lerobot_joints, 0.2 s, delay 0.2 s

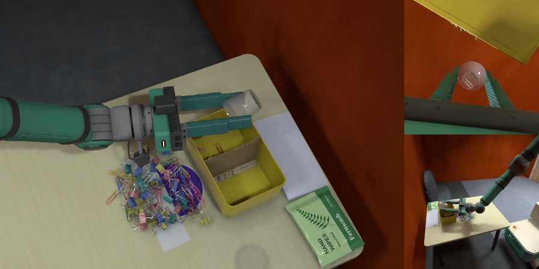R joints -137 -30 91 31 77 54 -39, 752 -198 154, 96 -28 5, 28 90 -34, 56. Camera 370 -686 1224, 24 39 -89, 91 -41 7
{"j1.pos": -137.4, "j2.pos": -30.1, "j3.pos": 91.4, "j4.pos": 30.6, "j5.pos": 76.5, "j6.pos": 54.1, "j7.pos": -39.0, "grip.pos": 43}

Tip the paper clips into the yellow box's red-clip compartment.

{"j1.pos": -137.4, "j2.pos": -30.1, "j3.pos": 91.5, "j4.pos": 30.6, "j5.pos": 76.6, "j6.pos": 54.1, "j7.pos": -39.0, "grip.pos": 41}
